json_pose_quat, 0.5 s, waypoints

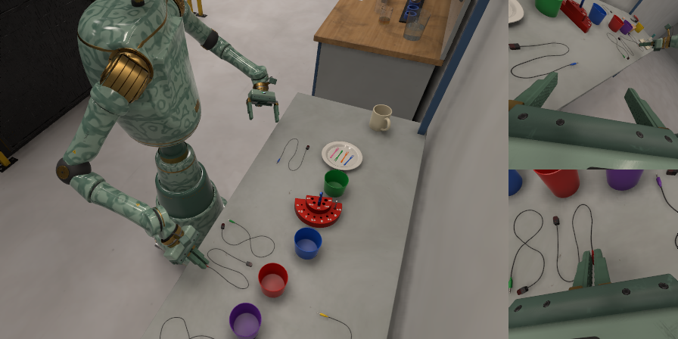R 235 -539 62, 60 -22 -77, -35 -94 0, 6. L 393 102 118, 16 -90 -40, -89 -30 34, 110. Base. Camera 450 -994 1033, -6 66 -75, 100 7 -2
{"right": {"position": [0.235, -0.539, 0.062], "rotation": [0.061, 0.925, -0.165, 0.337], "gripper": 0.006}, "left": {"position": [0.393, 0.102, 0.118], "rotation": [0.427, 0.729, -0.408, 0.346], "gripper": 0.110}, "base": [0.000, 0.000, 0.000]}

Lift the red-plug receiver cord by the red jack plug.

{"right": {"position": [0.310, -0.514, 0.236], "rotation": [0.045, 0.927, -0.116, 0.355], "gripper": 0.000}, "left": {"position": [0.393, 0.101, 0.118]}}
